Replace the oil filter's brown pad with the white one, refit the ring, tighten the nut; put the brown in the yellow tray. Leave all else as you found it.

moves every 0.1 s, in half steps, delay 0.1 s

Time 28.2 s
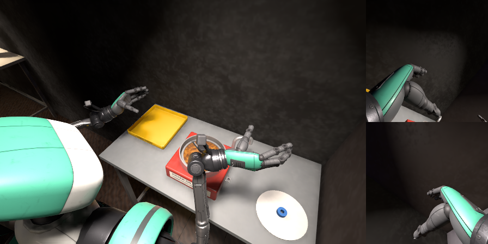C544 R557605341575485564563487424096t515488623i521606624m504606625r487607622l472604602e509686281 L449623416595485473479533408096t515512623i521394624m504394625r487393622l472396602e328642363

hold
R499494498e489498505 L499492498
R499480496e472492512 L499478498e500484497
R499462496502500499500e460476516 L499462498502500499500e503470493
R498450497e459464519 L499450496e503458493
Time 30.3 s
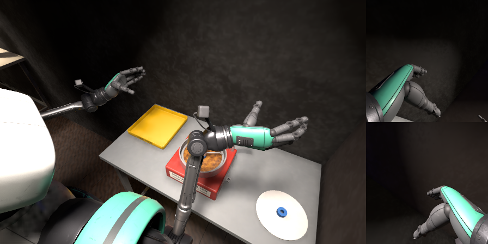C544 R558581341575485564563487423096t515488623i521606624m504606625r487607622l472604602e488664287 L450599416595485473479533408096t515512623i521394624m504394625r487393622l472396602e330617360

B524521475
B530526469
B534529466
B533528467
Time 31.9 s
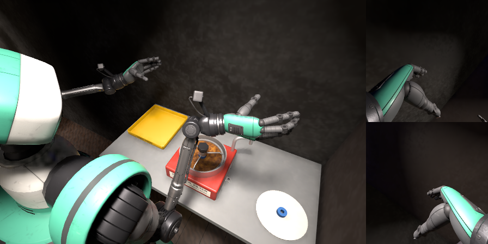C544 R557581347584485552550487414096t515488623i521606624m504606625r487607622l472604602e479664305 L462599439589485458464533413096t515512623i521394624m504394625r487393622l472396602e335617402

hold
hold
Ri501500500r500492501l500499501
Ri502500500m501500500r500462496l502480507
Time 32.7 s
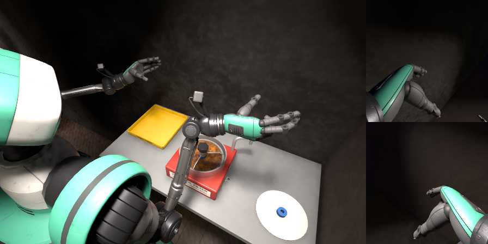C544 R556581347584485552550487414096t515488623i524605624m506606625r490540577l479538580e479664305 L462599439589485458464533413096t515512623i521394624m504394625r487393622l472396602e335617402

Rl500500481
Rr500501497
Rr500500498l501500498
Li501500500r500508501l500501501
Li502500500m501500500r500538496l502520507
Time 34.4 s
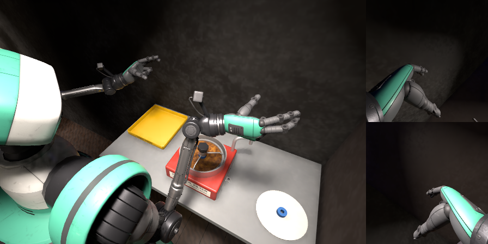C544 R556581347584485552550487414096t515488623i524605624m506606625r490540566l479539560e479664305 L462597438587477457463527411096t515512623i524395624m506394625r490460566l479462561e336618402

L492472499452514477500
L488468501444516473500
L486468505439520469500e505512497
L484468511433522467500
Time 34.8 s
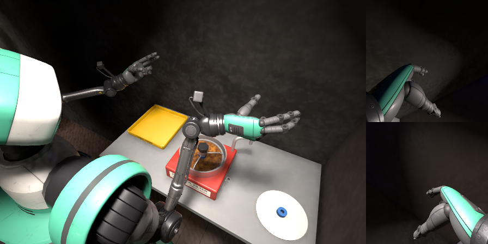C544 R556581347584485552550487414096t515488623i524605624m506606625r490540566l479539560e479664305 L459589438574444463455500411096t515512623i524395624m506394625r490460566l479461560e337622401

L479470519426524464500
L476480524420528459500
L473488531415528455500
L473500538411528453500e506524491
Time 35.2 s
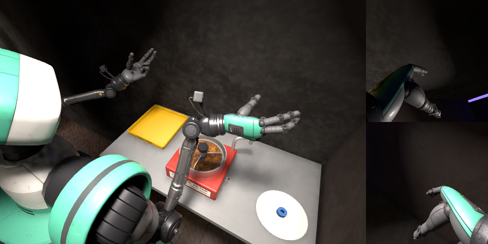C544 R556581347584485552550487414096t515488623i524605624m506606625r490540566l479539560e479664305 L453583444546411493434471431096t515512623i524395624m506394625r490460566l479461560e338626399

L474514540406530449500e505522489
L475530542403530446500e505526487
L478544538401528445500
L483560531399528443500
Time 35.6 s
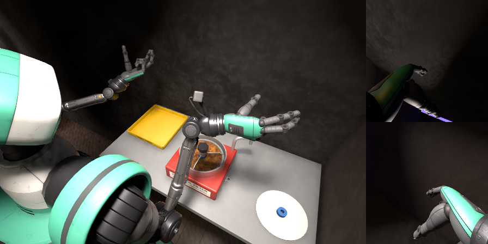C544 R556581347584485552550487414096t515488623i524605624m506606625r490540566l479539560e479664305 L447586453516411543411468467096t515512623i524395624m506394625r490460566l479461560e339630397

L488572525398526442500
L491580516395520441500e504526485
L496584505395516441500e505522487
L499588496397510443500e507522485
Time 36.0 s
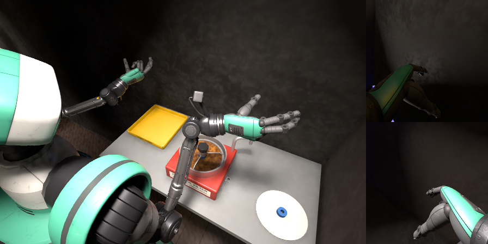C544 R556581347584485552550487414096t515488623i524605624m506606625r490540566l479539560e479664305 L443603461499463593400502499096t515512623i524395624m506394625r490460566l479461560e339637393

L502588486399504446500e508518487
L504586475401500450500e509516489
L506580464403496456500e509516491
L507576451406494463500e510514493
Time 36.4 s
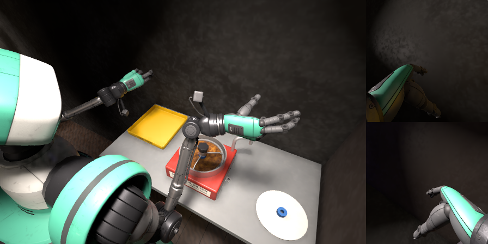C544 R556581347584485552550487414096t515488623i524605624m506606625r490540566l479539560e479664305 L443625458503536593410542487096t515512623i524395624m506394625r490460566l479461560e341641390

L511566439409494468500e510512493
L511556432416492474500e510510493
L510546427420494480500e510510493
L509534425425494484500e508510494
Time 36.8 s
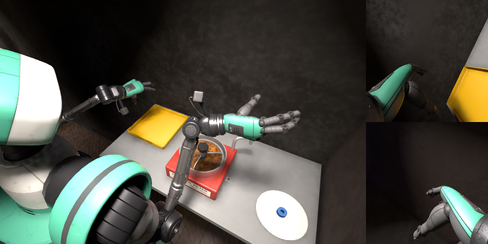C544 R556581347584485552550487414096t515488623i524605624m506606625r490540566l479539560e479664305 L447643442519587545426543449096t515512623i524395624m506394625r490460566l479461560e343644388

L506524425432496487500e508508497
L504518429440498491500e507508495
L501512436448498495500e507506495
L500506441454498498500e508504497
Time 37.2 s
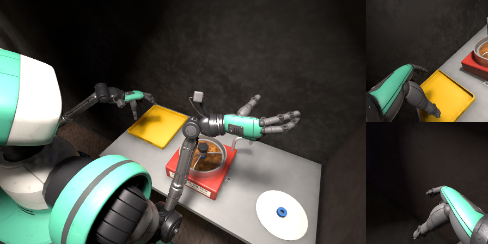C544 R557581347584485552550487414096t515488623i524605624m506606625r490540566l479539560e479664305 L449649426528596505430524432096t515512623i524395624m506394625r490460566l479461560e344646387

L499502450462500498500e506504498
L500498461470500499500e504504499
L499498471478500500500
L499498481486500500500
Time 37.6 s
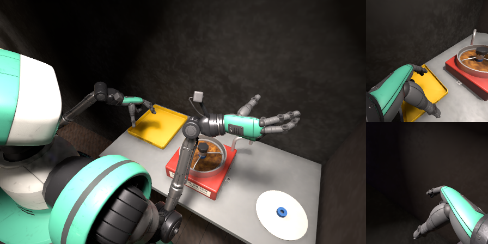C544 R556581347584485552550487414096t515488623i524605624m506606625r490540566l479539560e479664305 L449649413531592475431503427096t515512623i524395624m506394625r490460566l479461560e346647387

L499500491
hold
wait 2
R498498501
R498492504499500496500
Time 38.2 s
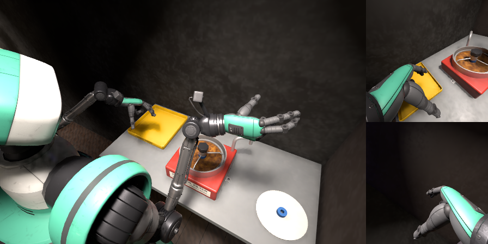C544 R556581347584485552550487414096t515488623i524605624m506606625r490540566l479539560e479664305 L449649411531591471431500427096t515512623i524395624m506394625r490460566l479461560e346647386

R495484511498500490500
R493476517497498485500e520496491
R490470524496498481500e530494487
R485464530493496476500e536494485
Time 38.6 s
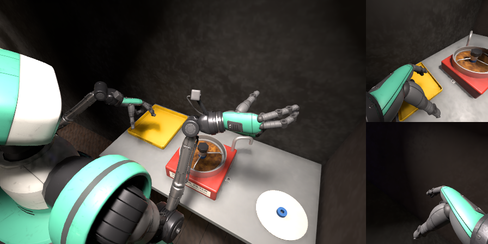C544 R555577350582479552549481415096t515488623i524605624m506606625r490540566l479539560e483663304 L449649411531591471431500427096t515512623i524395624m506394625r490460566l479461560e346647386

R478458538492494471500e540492484
R471454545490494465500e546488482
R465454554487494460500e553482478
R460460562485490457500e557478473
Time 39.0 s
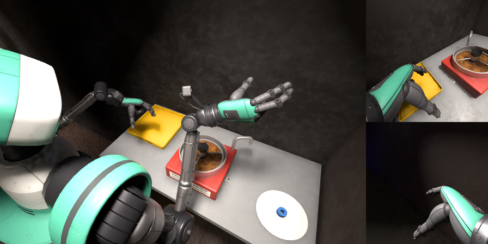C544 R550569357575466556547468418096t515488623i524605624m506606625r490540566l479539560e490661302 L449649411531591471431500427096t515512623i524395624m506394625r490460566l479461560e346647386

R453466569481488455500e560474470
R448476576476486451500e562468466
R445490582472484449500e566462461
R444506588468484447500e567454460
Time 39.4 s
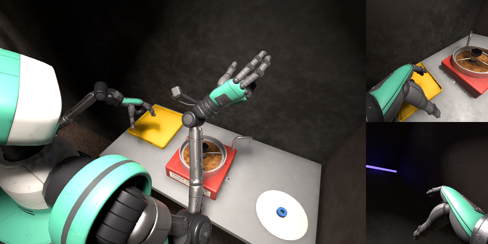C544 R539561372556451567537443427096t515488623i524605624m506606625r490540566l479539560e503656296 L449649411531591471431500427096t515512623i524395624m506394625r490460566l479461560e346647386

R448528590461484447500e567446456
R458552590453484447500e565438450
R472578586447484449500e563430446
R482602583437480452500
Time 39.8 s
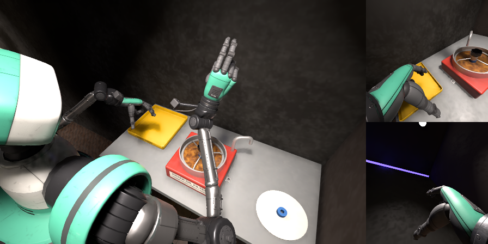C544 R525569395524458587512412454096t515488623i524605624m506606625r490540566l479539560e521641286 L449649411531591471431500427096t515512623i524395624m506394625r490460566l479461560e346647386

R480618583426470461500
R465608576424462482500e537438479
R446586562428460502500e523460501
R432568550430462512500e515474514
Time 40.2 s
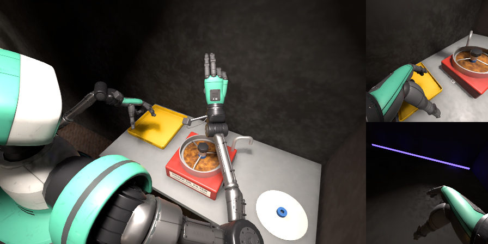C544 R519591410499497600494400497096t515488623i524605624m506606625r490540566l479539560e528630281 L449649411531591471431500427096t515512623i524395624m506394625r490460566l479461560e346647386

R430562537432470518500
R437562525432478521500e512476521 L499498498
R448564512431486519500e514472520
R461562500432496518500e512474521
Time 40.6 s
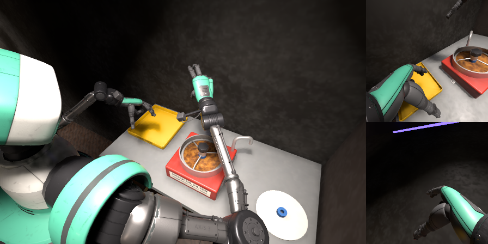C544 R503610418473549583500414551096t515488623i524605624m506606625r490540566l479539560e531624286 L449649411531591471431500427096t515512623i524395624m506394625r490460566l479461560e346647386

R471562491435504516500e511476519
R485556481436512513500e511476519
R494550475439520511500e508476519
R504544468445526509500e507476517
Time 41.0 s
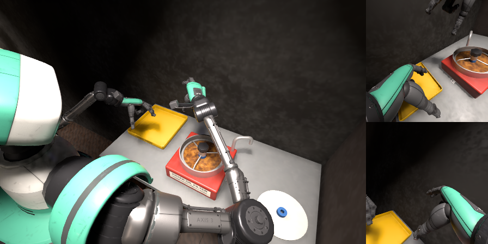C544 R498625414470580552512449585096t515488623i524605624m506606625r490540566l479539560e533619290 L449649411531591471431500427096t515512623i524395624m506394625r490460566l479461560e346647386

R514538464449532507500e507476517
R520532459453538503500e507478517
R526522457458540500500e506478515
R529516455462542498500e504480517
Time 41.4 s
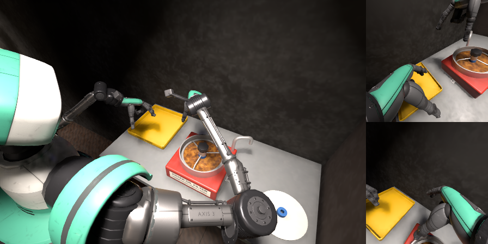C544 R501633407475592529533480592096t515488623i524605624m506606625r490540566l479539560e534615292 L449649411531591471431500427096t515512623i524395624m506394625r490460566l479461560e346647386

R529508455468542496500e504480517
R529504455474542494500e503480515
R531498457477540492500e504482512
R530492459481538491500e502482510
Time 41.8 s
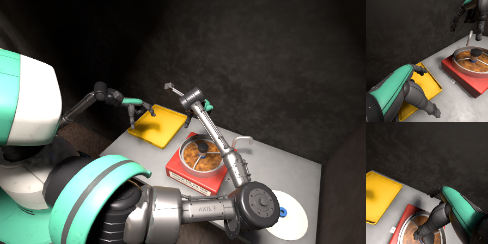C544 R509635395486598511564500577096t515488623i524605624m506606625r490540566l479539560e535610295 L449649411531591471431500427096t515512623i524395624m506394625r490460566l479461560e346647386

R526492460484536491500e501488512
R524490464487532492500e501486509 L500500500
R520490469490528492500e501486509
R516488474491524491500
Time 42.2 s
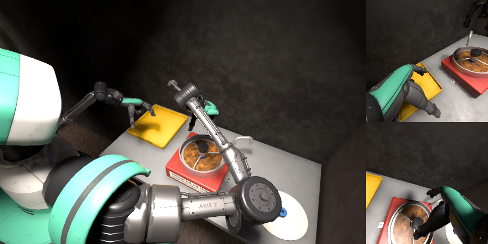C544 R515634387493600504580503560096t515488623i524605624m506606625r490540566l479539560e535608296 L449649411531591471431500427096t515512623i524395624m506394625r490460566l479461560e346647386

R511490478493520493500
R510492483497514495500
R506494488498510497500
R503496493
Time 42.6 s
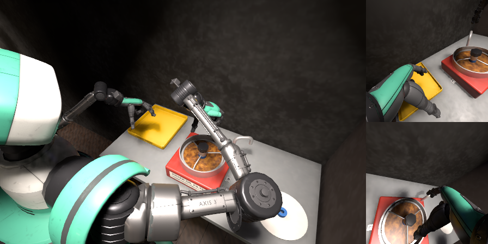C544 R519632382499600501589500546096t515488623i524605624m506606625r490540566l479539560e535606297 L449649411531591471431500427096t515512623i524395624m506394625r490460566l479461560e346647386

hold
hold
R500508500500516500500t500501500i500497501m500499500 Lt500499500i500503501m500501500
R500520500500536500500t500506501i500490501m500493500e496496529 L500500500498502501500t500494501i500510501m500507500
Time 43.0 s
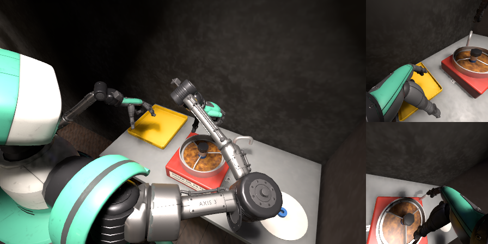C544 R519631382500600500590500543096t515488623i524605624m506606625r490540566l479539560e535607299 L449649411531591471431500427096t515512623i524395624m506394625r490460566l479461560e346647386

R498530501500552500500t500512501i500485501m500488500e495476542 Lt500489501i500515501m500512500
R500536503500562500500t500515501i500488500m500488500e496446547 Lt500486501i500512500m500512500
R500536503499566498500t500513500i500491500m500488500e494430548 Lt500487500i500510499m500512500
R500532500499562498500t500505500i500496500m500495500e488436550 Lt500488500i500511500m500512500
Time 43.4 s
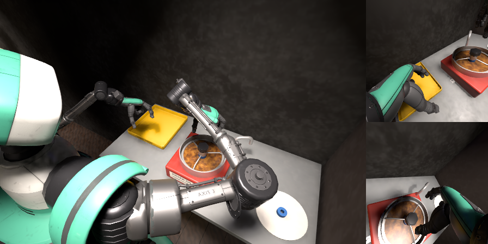C544 R519638382500600500599500510079t515499624i524591626m506596625r490540566l479539560e534601305 L449649411530591470431499428080t515502624i524409626m506405625r490460566l479461560e346647387

R502524499500548500500t500504500i500497500m500495500e490458534 Lt500494500i500505500m500512500
R502516499500532500500t500505500i500499500m500499500e492476523 Lt500494500i500505500m500505500
R500508500500518500500t500511500i500497500m500496500r500500498l500501498e495486513 Lt500495500m500504500
R500504500t500501500i500499500m500499500r501500500l500500499e498488504 Li500503500l500499499
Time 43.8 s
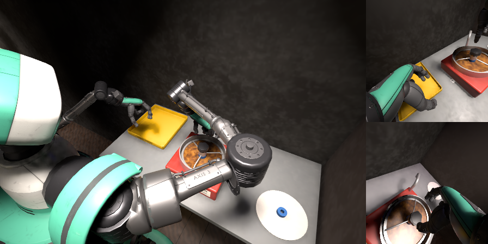C544 R519643382501600500596499472065t515508624i524587626m506589625r490540566l479539560e532590314 L449649411530591470431499428058t515490624i524418625m506418625r490460566l479461560e346647387

Rm500498500r500500501 Lt501486499i499508500m500507499r500500498l500500498
R500498500500500500500t500495500i500501500r500500501l500500501 Lt500498500i500502500m500501500r499500500l500500499
R500500500 Lt500501500i500499500
L500498500r500500501l500500501
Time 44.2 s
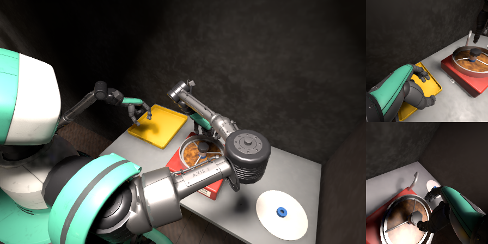C544 R519644382501600500595499470063t515508624i524586626m506587625r490540566l479539559e532589314 L449649411530591470431499428045t516482624i523423625m506422625r490460565l479461559e346647386

hold
Li500499500
Lt500501500
hold
R499502498500502500500t500503500i500498500m500497500
R493520497500510500500t500505500i500496500m500495500e497498510
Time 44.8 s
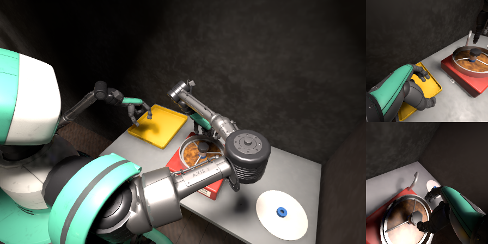C544 R519644382501600500595499470064t515508624i524586626m506587625r490540566l478539560e532590314 L449649411530591470431499428052t515486624i524420625m506420625r490460566l478461560e346647386

R487538495500516500500i500496500e494498516
R485548493501520502500t500505500i500498500e493496517
R487550495501520502500t501513499i499494500m500494499r500500497l501500498e493498517
R492544496500512500500t500503500i500498500m500498500r500500499l501500500e491492519
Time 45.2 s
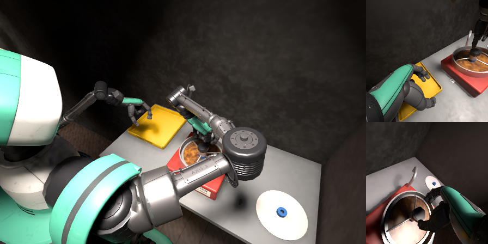C544 R517652381500600500591500458054t515513624i524582626m506582625r490540566l478539560e530589317 L449649411530591470431500428052t515487624i524420625m506420625r490460566l478461560e346647387

R495540496t500497500i500500499m500501500r500500501e495496511
R499532498i500502500r500500501l500500501e497500507
R500532500r500500501e497506507
R500516500e500506503
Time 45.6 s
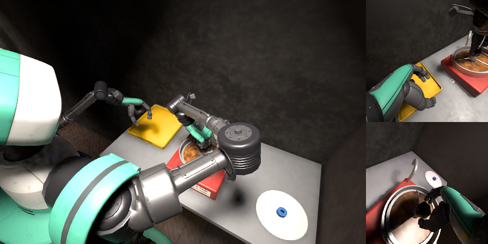C544 R516661380500600500589500455053t515513624i523581625m506581625r490540566l479539560e529589320 L449649411530591470431499428052t515487624i524420625m506420625r490460566l478461560e346647387

hold
R499500498
R500498500t500503500i500497500m500497500
Rt500509500i500492500m500492500
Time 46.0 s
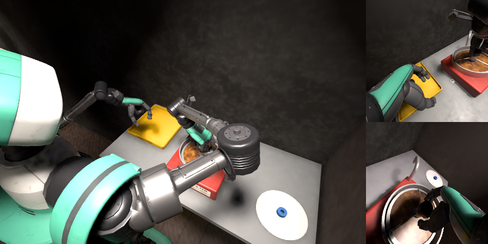C544 R516662380500600500589500455054t515513624i523581626m506582625r490540566l479539560e529589320 L449649411530591470431499428052t515487624i524420625m506420625r490460566l478461560e346647387

Rt500513500i500488500m500488500
Rt500508500i500492500m500492500
Rt501508498i500495498m500496498r500500499l500500499
Rt502526493i499488497m500489496r500500497l500500497
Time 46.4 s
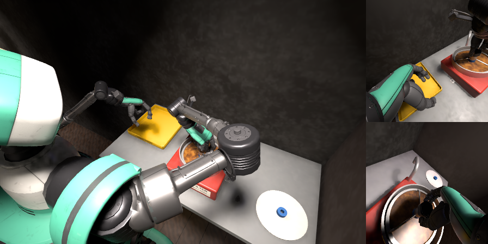C544 R516662380500600500589500455041t515519625i524575626m506575626r490540566l479539560e529589319 L449649411530591470431499428052t515487624i524420625m506420625r490460566l478461560e346647387

Rt504541484i498480494m500482492l501500497
Rm500481493r500500497
Rt504542483i497475494m499477492r500500497l501501497
Ri497475493
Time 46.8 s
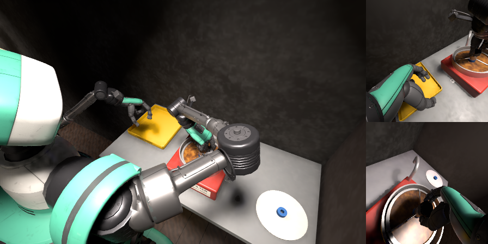C544 R516663380500600500589500455039t516522624i524575625m506576625r490540563l479539557e529590320 L449649411530591470431499428052t515487624i524420625m506420625r490460566l478461560e346647387

Rr500500497
Rr500500497l500500498
hold
Rt504541483i498476493r500501497l500500498
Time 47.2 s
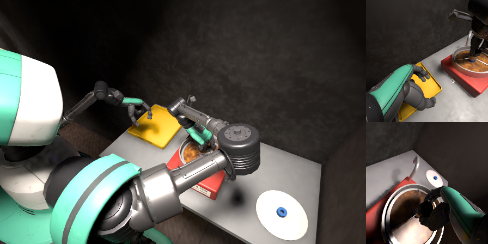C544 R516663380500600500589500455038t515522624i524575625m505575625r490540560l479540554e529590320 L449649411530591470431499428052t515487624i524420625m506420625r490460566l478461560e346647387

R498498501500490500500
R498498501500476500500
R498498501500456500500t504540484r499501499l500501499
R500498500500438500500
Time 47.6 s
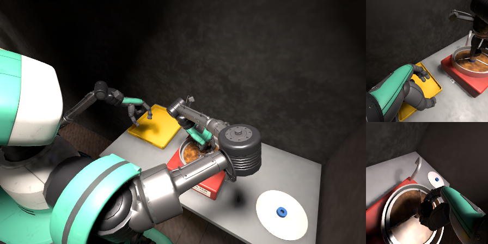C544 R516662380500600500593500463038t515522624i524575625m505575625r490541557l479540552e530589318 L449649411530591470431499428052t515487624i524420625m506420625r490460566l478461560e346647387

R500498500500416500500e519484440
R500500500500396500500t504537486i497479495m501480494r500501499l500501499
R500498500500386500500t503530490i498484496m501484495e521494395
R501500502500384500500t504533489i498482496m500483495r500502499
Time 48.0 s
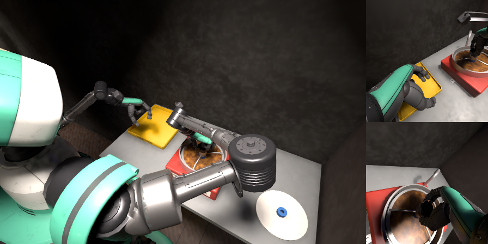C544 R516662380500600499597501523038t514521624i524574625m505575625r490542556l478541551e534587305 L449649411530591470431499428052t515487624i524420625m506420625r490460566l478461560e346648387

R501500502500386500500t505537486i498481495m500481493
R501500502500390500500t505540485i498481495m500481493e499510405 Le502502499
R501500502503404500500
R500500503501418502500
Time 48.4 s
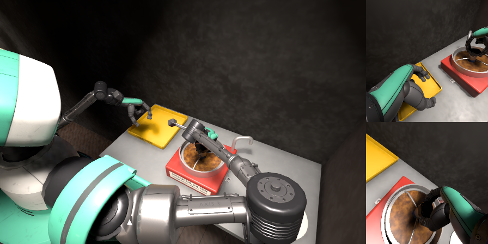C544 R516662379500600499546501589038t515520624i524573625m506574625r490543556l478542551e537588283 L449649411530591470431500428052t515487624i524420625m506420625r490460566l478461560e346647386

R501500504500426500500m499482494
R501500504501450502500
R501500504501480502500t505539485
hold
